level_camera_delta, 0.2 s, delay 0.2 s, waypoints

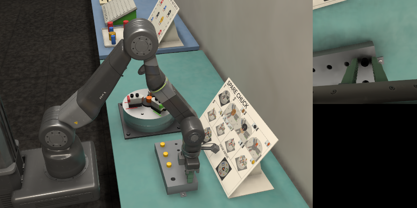R 121 992 904, 0 100 0, 9 0 -100, 28. Base. Camera 1051, 0 59 81, 100 0 0

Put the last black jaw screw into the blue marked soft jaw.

R500500500500500500472 B500499500
